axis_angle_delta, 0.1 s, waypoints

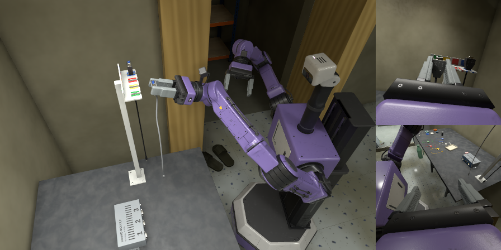R 336 -132 312, 18 87 -46, 97 -10 20, 94. L 661 119 534, 92 23 33, 24 -97 0, 30. Camera 572 790 1057, -2 -69 -72, -100 2 0

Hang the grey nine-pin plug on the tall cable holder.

right position: 0.0 0.0 -0.1
left position: 1.2 0.0 3.3; rotation: 0.25 -0.97 -0.02 5.3; gripper: 2.0
